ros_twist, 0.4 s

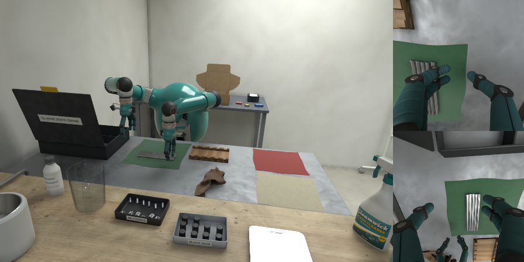R 613 -128 156, 0 0 -100, -100 -1 0, 92, tips 0 -56 146, 12 54 147, -12 52 146. L 645 95 64, 0 0 -100, 100 1 0, 31, tips 0 25 145, 12 -23 146, -12 -23 146. Base. Camera 1723 395 621, -92 -15 -36, -17 99 3

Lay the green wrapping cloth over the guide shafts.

right_twist: {linear: {x: 0.013, y: 0.019, z: -0.050}, angular: {x: 0.00, y: 0.00, z: 0.00}}
right_gripper: {position: 0.064}
right_thumb: {thumb_x: 0.000, thumb_y: 0.024, thumb_z: 0.000}
right_index: {index_x: 0.000, index_y: -0.034, index_z: 0.000}
right_middle: {middle_x: 0.000, middle_y: -0.035, middle_z: 0.000}
left_twist: {linear: {x: -0.002, y: 0.000, z: -0.005}, angular: {x: 0.00, y: 0.00, z: 0.00}}
left_gripper: {position: 0.030}
left_thumb: {thumb_x: 0.000, thumb_y: 0.003, thumb_z: 0.000}
left_index: {index_x: 0.000, index_y: -0.002, index_z: 0.001}
left_middle: {middle_x: 0.000, middle_y: -0.001, middle_z: 0.000}
cmd_vel: {linear: {x: 0.000, y: 0.000}, angular: {z: 0.000}}
